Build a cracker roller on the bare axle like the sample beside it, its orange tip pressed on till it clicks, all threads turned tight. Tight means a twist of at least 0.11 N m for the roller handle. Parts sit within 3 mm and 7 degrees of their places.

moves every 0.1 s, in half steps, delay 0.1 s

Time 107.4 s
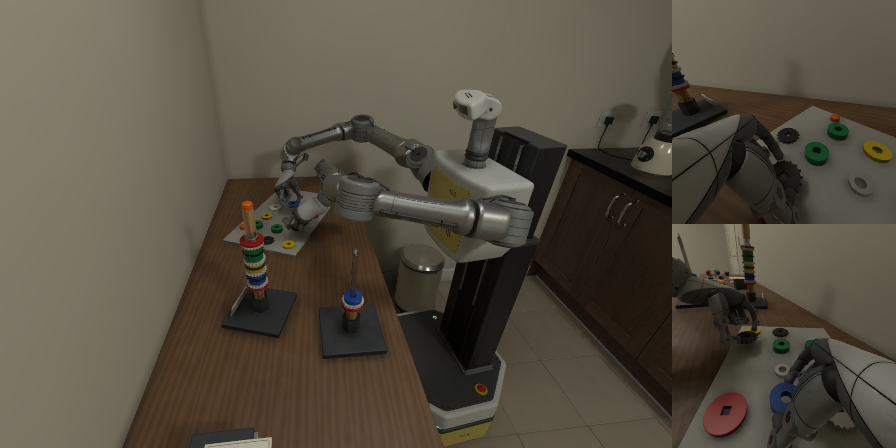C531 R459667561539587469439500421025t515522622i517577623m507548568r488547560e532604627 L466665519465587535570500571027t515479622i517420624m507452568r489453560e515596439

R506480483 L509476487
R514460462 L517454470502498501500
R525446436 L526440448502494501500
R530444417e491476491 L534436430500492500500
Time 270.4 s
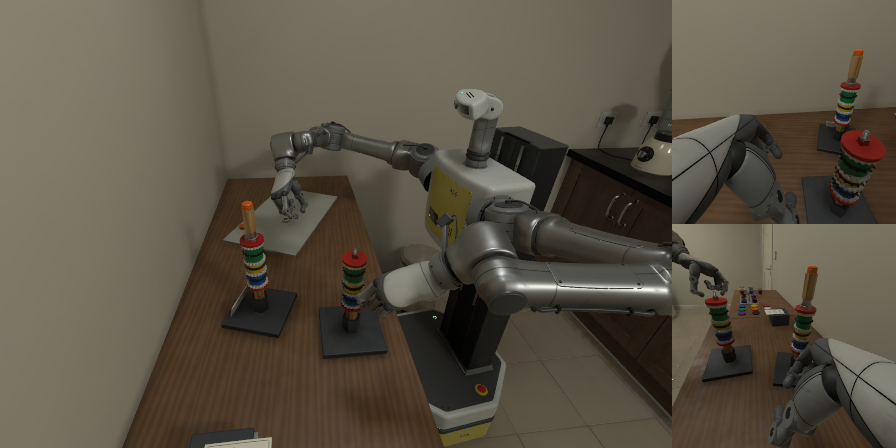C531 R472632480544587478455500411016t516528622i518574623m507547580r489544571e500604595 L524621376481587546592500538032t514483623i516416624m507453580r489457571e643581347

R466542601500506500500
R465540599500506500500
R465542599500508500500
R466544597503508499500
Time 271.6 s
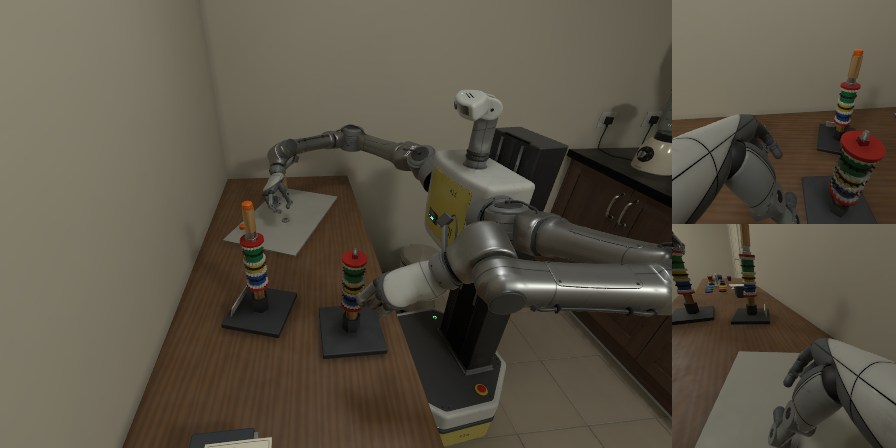C531 R451662540540586469440500420017t516527622i517574624m507547580r489543572e521614619 L524620377481587546592500538032t514483623i516416624m507453580r489457571e643581347

R497530525
R500514509
hold
R503498499
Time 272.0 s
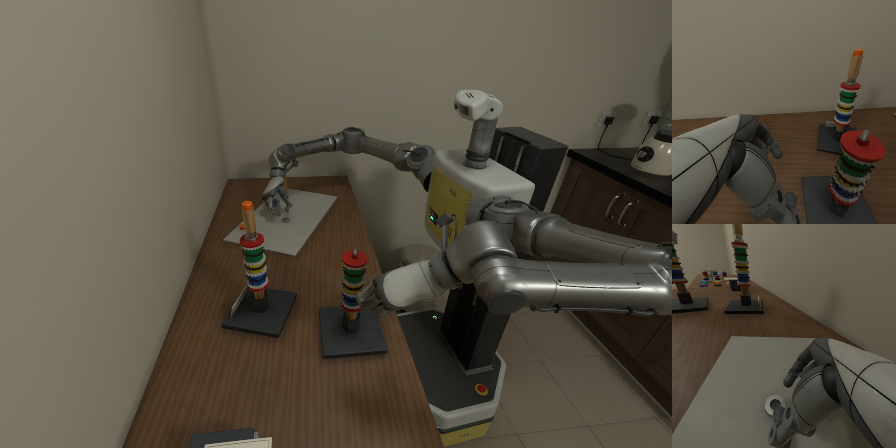C531 R450668545540587470440500420017t516527622i517574624m507547580r489543572e521616620 L524620376481587546592500538032t514483623i516416624m507453580r489457571e643581347

hold
R503500499
R509504495
R516510490
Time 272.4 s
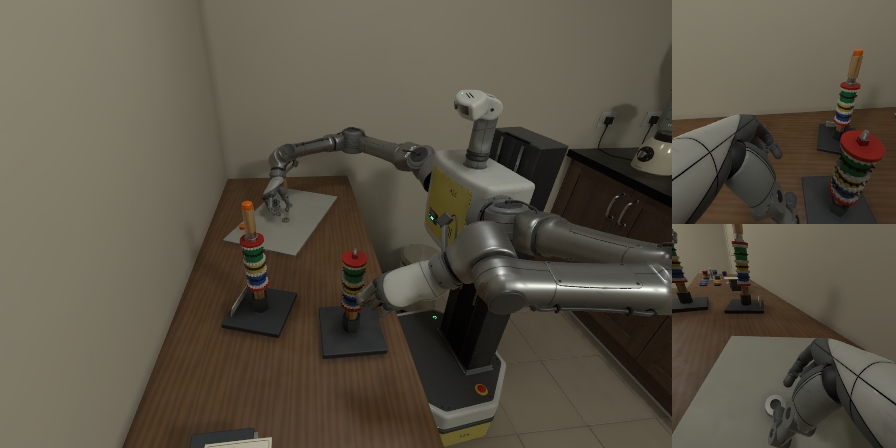C531 R450668545540587470440500420017t516527622i517574624m507547580r489543572e522616620 L524620377481587546592500538032t514483623i516416624m507453580r489457571e643581347

R516510490
R512508493
R506510496
R504514497
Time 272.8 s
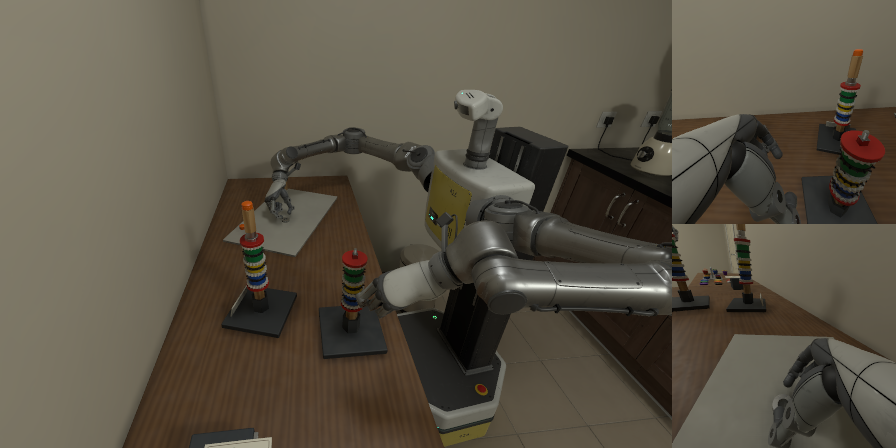C531 R453671543540587470439500420017t516527622i517574624m507547580r489543572e522617621 L524620376481587546592500538032t514483623i516416624m507453580r489457571e643581347

R503514499
R502512501
hold
hold
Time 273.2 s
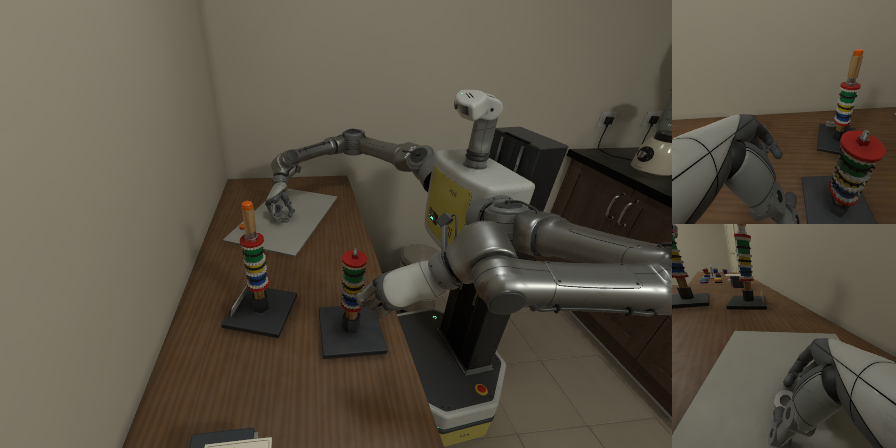C531 R453673543540587470440500420017t516527622i517574624m507547580r489543572e522618621 L524620377481587546592500538032t514483623i516416624m507453580r489457571e643581347

Rt500501500i500498500
Rt501505500i501495500
Ri501495500
Rt501505500i501495500
Rt500502500i500497499
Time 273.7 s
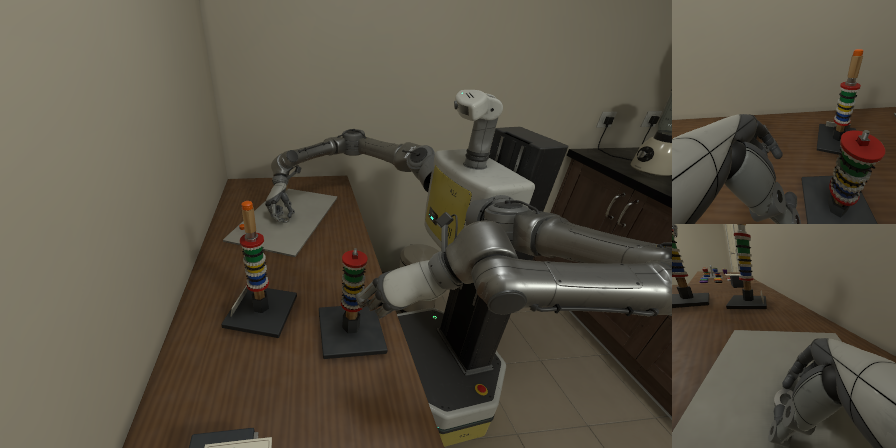C531 R453673543540587470440500420012t516530622i518571624m507547580r489543572e522618621 L524620376481587546592500538032t514483623i516416624m507453580r489457571e643581347

R502500501t501507498i501492497m500500498r500500498
Rt501512496i502488494m500500496r500500497
Rt501514496i502486494r500500497
Rt501515495m500500497r500500497
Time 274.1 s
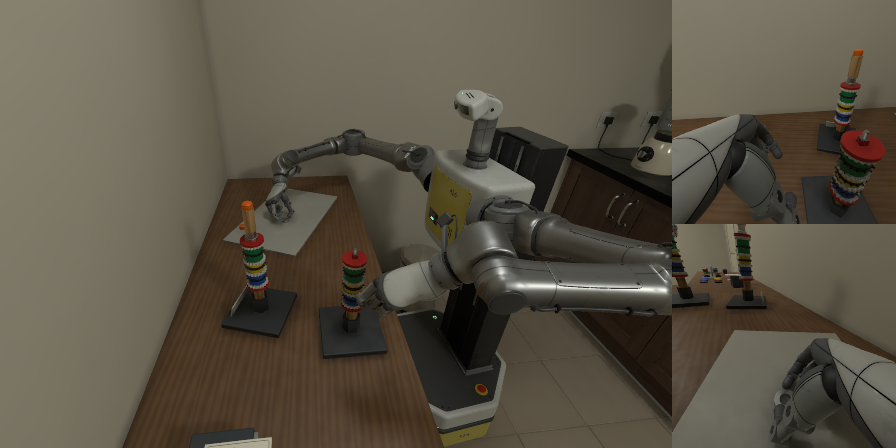C531 R453673543540587470440500420012t516530622i518571624m507547577r489543569e522618620 L524620376481587546592500538032t514483623i516416624m507453580r489457571e643581347

Rt501515496i502485494m500500497r500500497
Rt502515495m500500497r500500497
Rt502515495m500500497r500500497
Rt502515495m500500497r500501497
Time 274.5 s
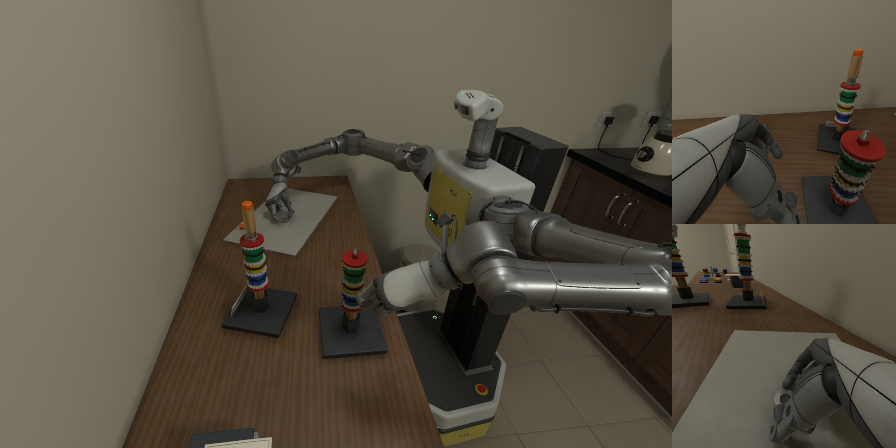C531 R453673543540587470440500420012t516530623i518570624m507547573r489543566e522618620 L524620376481587546592500538032t514483623i516416624m507453580r489457571e642581347

Rt502515495m500500497r500501497
Rt502515495m500500497r500501497
R503498499t502515495m500501497r500501498
R503494499t502515495e500494500
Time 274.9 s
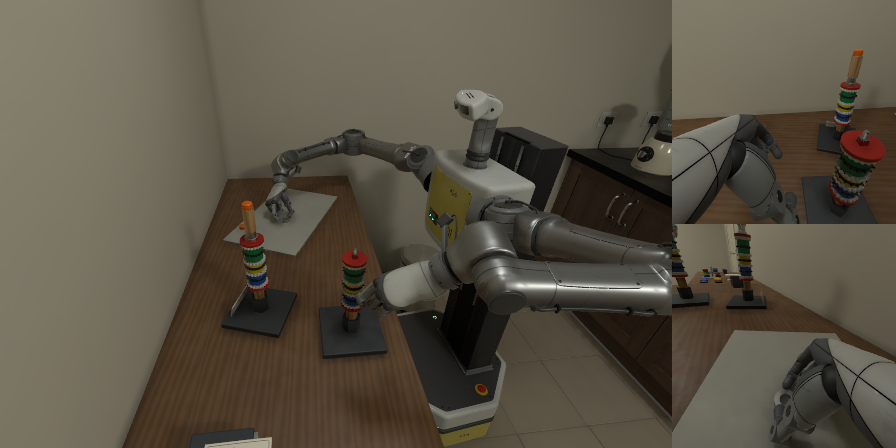C531 R453673543540587470440500420012t516530623i518570624m507547570r489545562e522618621 L524620376481587546592500538032t514483623i516416624m507453580r489457571e642581347

R502486501t502515495m500501499r500502499e498488499
R502476501t502515495m500501499
R502468501t502515495
R502462501t502515495
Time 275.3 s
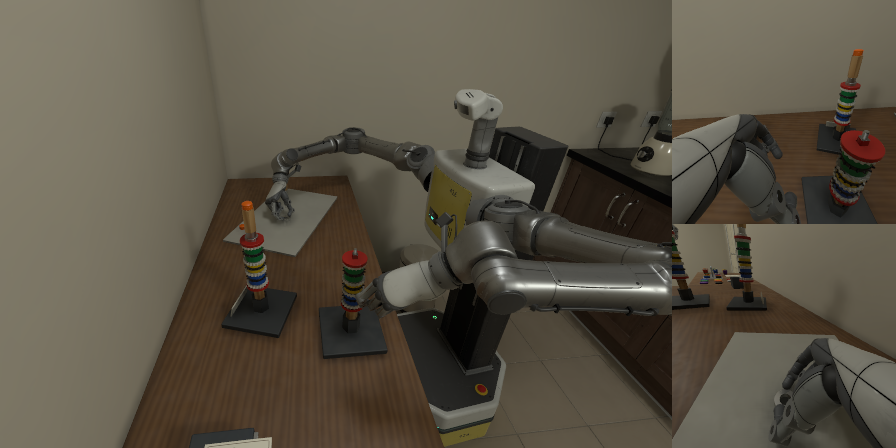C531 R453670543540587470439500420013t516530623i518570624m507548568r489547560e522615621 L524621377481587546592500538032t514483623i516416624m507453580r489457571e643581347

R502474501t502515495
R502490501t502515495
Rt501515495
Rt501515495
R504494497t501515495
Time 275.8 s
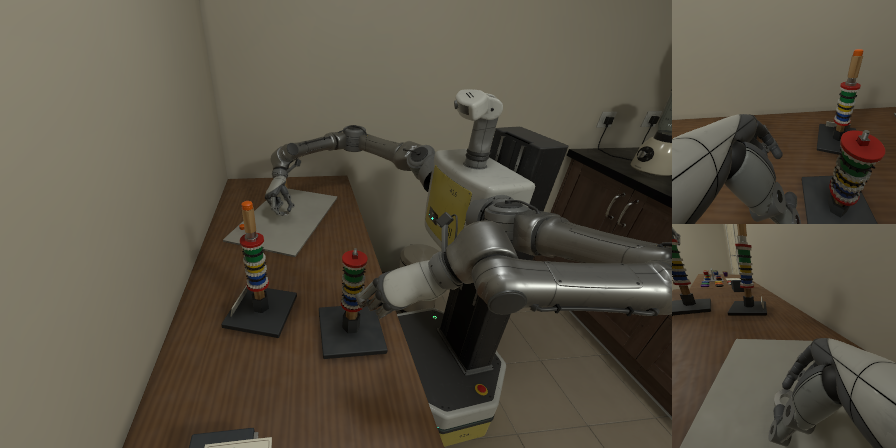C531 R453666543540587470440500420013t516530623i518570624m507549567r489547560e523614621 L524620376481587546592500538032t514483623i516416624m507453580r489457571e643581347

R507478486t501515495
R514460471t501515495
R524448447t501515495
R532442426t501515495
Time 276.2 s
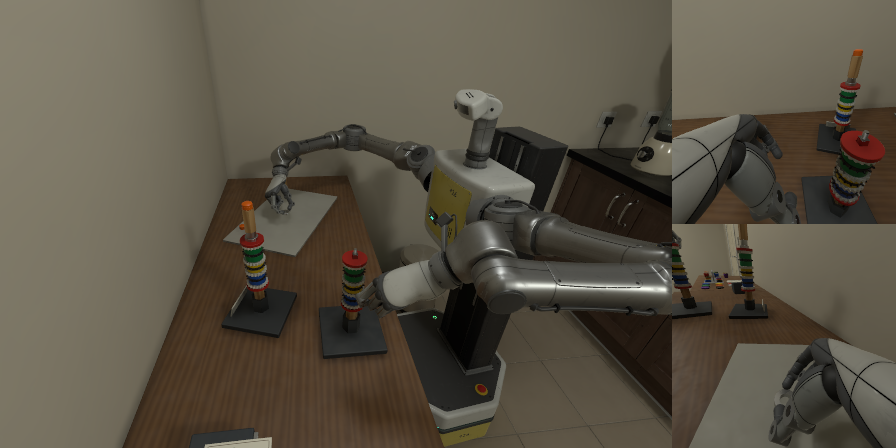C531 R455660538540587470439500420013t516530623i518570624m507549567r489547560e522611621 L524620377481587546592500538032t514483623i516416624m507453580r489457571e643581347

R535442415t501515495
R537446411t501515495e480480481
R537450411t501515495e478478478
R538450409t501515495
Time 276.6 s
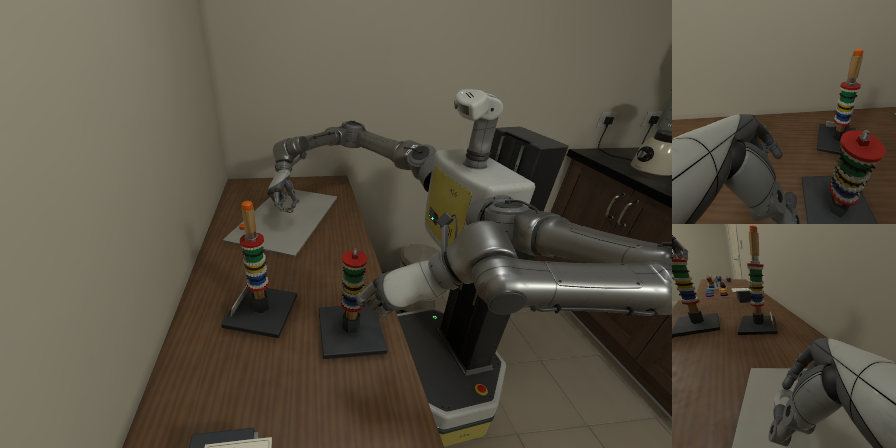C531 R462649520540587470439500420013t516530623i518570624m507549567r489547560e518606617 L524620376481587546592500538032t514483623i516416624m507453580r489457571e642581347

R540452410t501515495
R540452410t501515495
R540456410t501515495
R538456409t501515495
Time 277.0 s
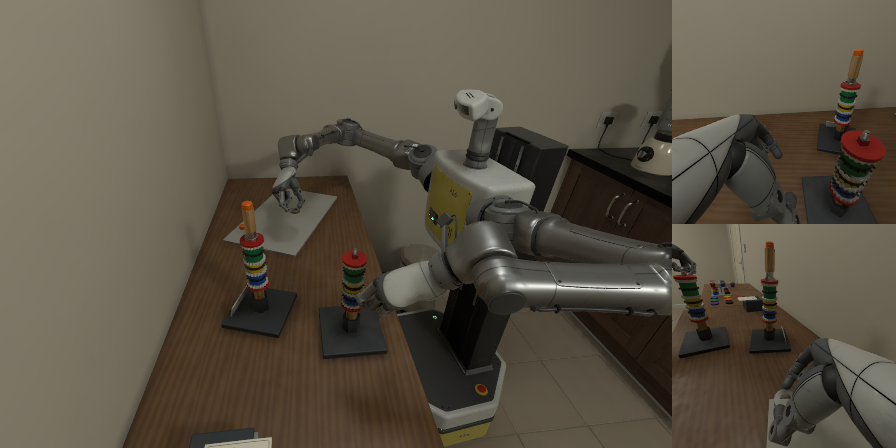C531 R471638498540587470440501420013t516530623i518570624m507549567r489547560e511604609 L524620376481587546592500538032t514483623i516416624m507453580r489457571e642581347

R538454409t501515495e459482447
R538456409t501515495e462478446
R541456409t501515495
R541458409t501515495
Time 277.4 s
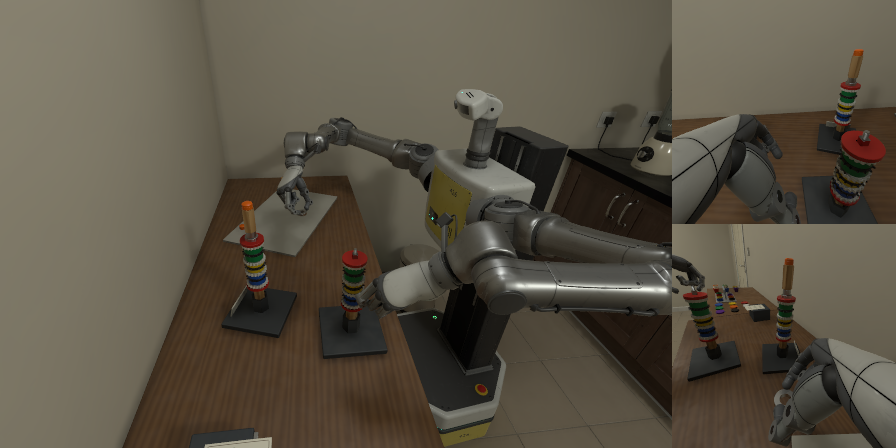C531 R477630481540587470440501420013t516530623i518570624m507549567r489547560e502600597 L524621376481587546592500538032t514483623i516416624m507453580r489457571e643581347

R538456409t501515495
R538458409t501515495
R540458410t501515495
R541460409t501515495e473472415
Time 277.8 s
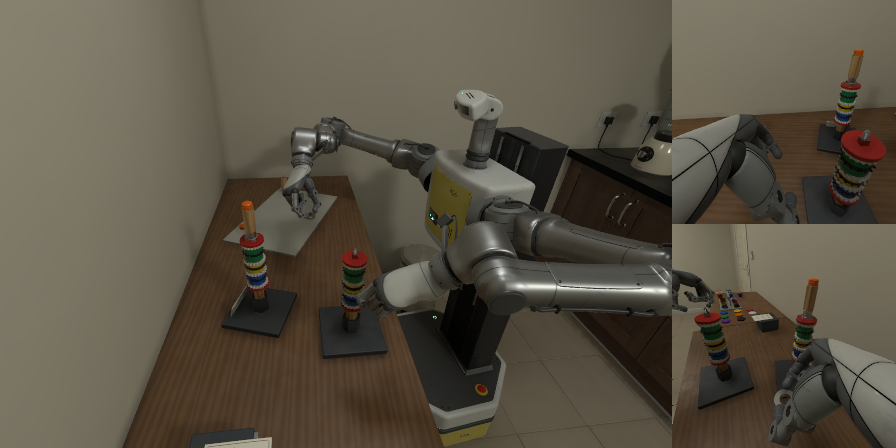C531 R485621461540587471440501420013t516530623i518570624m507549567r489547560e495595581 L524621376481587546592500538032t514483623i516416624m507453580r489457571e643581347

R541458409t501515495
R540460410t501515495
R538460409t501515495
R539462408t501515495
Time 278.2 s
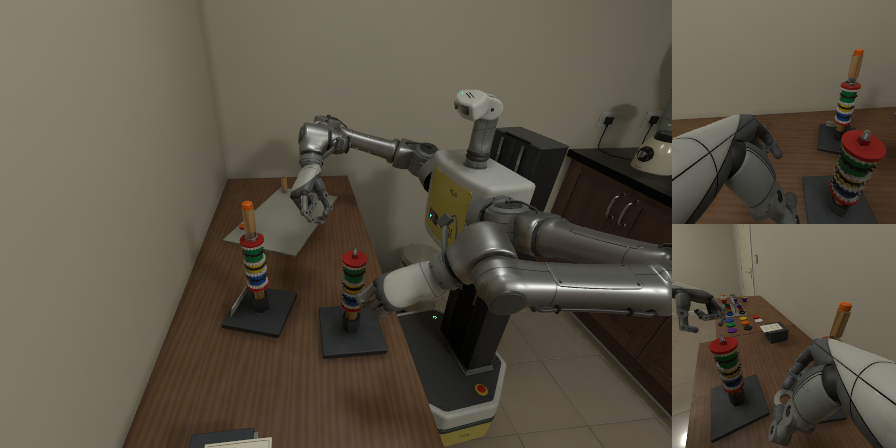C531 R494613441540587471440501420013t516530623i518570624m507549567r489547560e491589561 L524621376481587546592500538032t514483623i516416624m507453580r489457571e643581347

R541462409t501515495
R540466410t501515495e503470408
R537476416t501515495e507474414
R534488427t501515495
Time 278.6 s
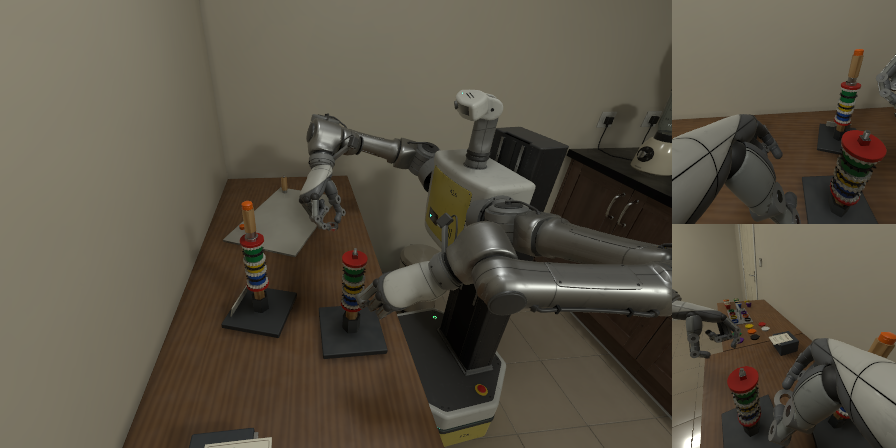C531 R501606421540587471440501420013t516530623i518570624m507549567r489547560e491582542 L524621376481587546592500538032t514483623i516416624m507453580r489457571e643581347

R523500449t501515495
R513506469t501515495
R508504488t501515495
Rt501515495
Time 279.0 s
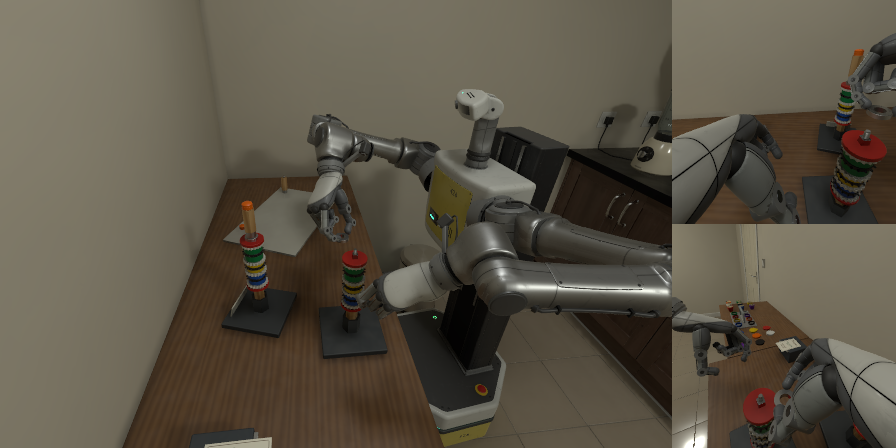C531 R506606410540587471440501420013t516530623i518570624m507549567r489547560e492582533 L524621376481587546592500538032t514483623i516416624m507453580r489457571e642581347

R503498504t501515495
R501498503t501515495
Rt501515495
Rt501515495
Rt501515495
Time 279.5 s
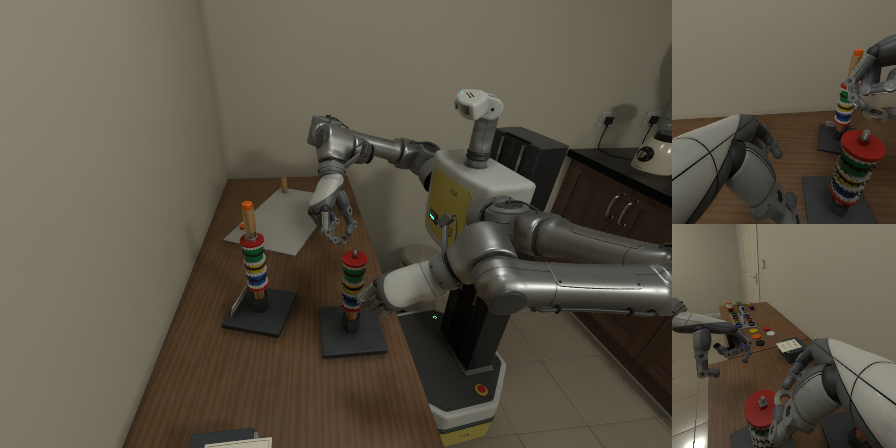C531 R506606410540587470440500420013t516530623i518570624m507549567r489547560e492582533 L524621376481587546592500538032t514483623i516416624m507453580r489457571e643581347

R502498505t501515495
Rt501515495
Rt501515495
R501498503t501515495
Rt501515495
R508498497t501515495
R519498489t501515495
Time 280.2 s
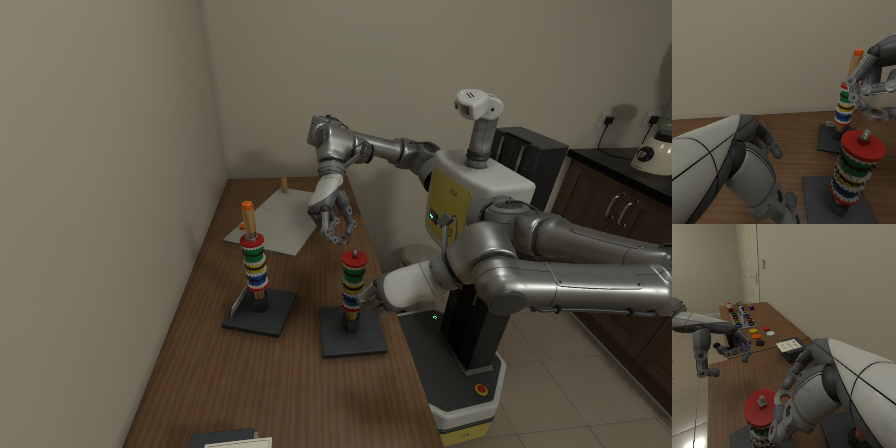C531 R506606410540587470440500420013t516530623i518570624m507549567r489547560e492582533 L524621376481587546592500538032t514483623i516416624m507453580r489457571e643581347

R529498483t501515495
R535498479t501515495
R529500481t501515495
R518502491t501515495
